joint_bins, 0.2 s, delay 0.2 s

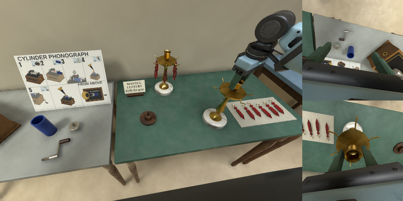R joints 104 62 -69 94 87 -103 8, 508 -407 252, 0 0 -100, -38 93 0, 48. L joints 135 78 -93 113 -78 106 -143, 399 420 328, 0 0 -100, 0 100 0, 110. Torso joints 437. Base. Camera 175 -12 587, 66 -10 -75, -15 -99 0

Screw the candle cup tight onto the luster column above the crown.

126 128 130 128 128 128 43 111 128 128 128 128 128 128 128 255 128 128 128 128
